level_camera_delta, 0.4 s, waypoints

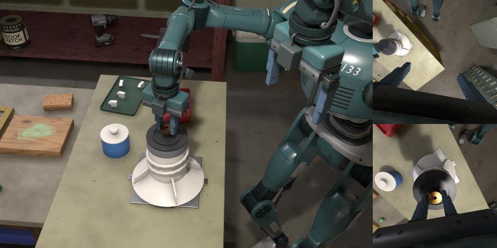R -41 784 826, 1 100 0, 90 -1 -44, 30. L 194 470 575, 0 100 0, 52 0 -86, 110. Base. Camera 1002, 1 68 73, 100 -1 0

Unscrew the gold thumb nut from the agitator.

R499501501500500500510 L499500500 B500500500
